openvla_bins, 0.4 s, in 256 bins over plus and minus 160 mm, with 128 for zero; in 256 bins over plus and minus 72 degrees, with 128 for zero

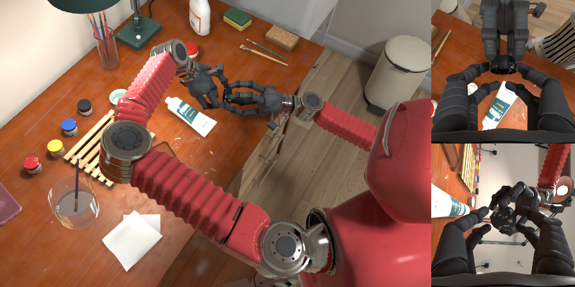R 45 -135 1251, -98 -11 -14, 17 -39 -91, 47, tips 19 -31 147, 18 32 147, -18 32 147, -18 -32 147. L 14 -135 1255, 55 36 76, -5 92 -40, 41, tips 19 29 147, 18 -28 146, -18 -12 143, -18 12 143. Camera 1122, 4 -55 -83

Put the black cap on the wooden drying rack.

160 136 126 128 128 128 114 128 127 128 128 130 128 128 129 128 128 127 128 98 134 125 132 120 134 52 128 128 128 128 128 128 128 128 128 128 128 128
